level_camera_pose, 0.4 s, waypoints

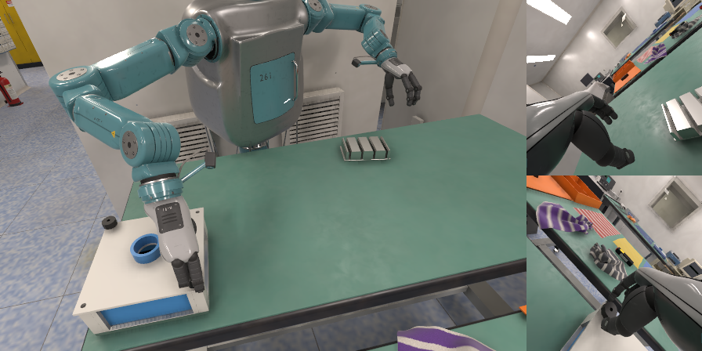R -145 398 296, 0 100 0, 29 0 -96, 18, tips 11 24 125, 20 69 126, 7 45 69. L 405 372 884, 14 94 -31, -37 34 87, 61, tips 15 -9 125, 21 -85 125, 4 -85 125. Base. Camera 503, -5 57 82, 100 8 0
R464599324500600500529500404018t500500500i500500500m500500500 L601593471514594469463534587061t500500500i500500500m500500500 B500500500

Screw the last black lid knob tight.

R464599324500600500529500404000t492514499i507486498m500500499
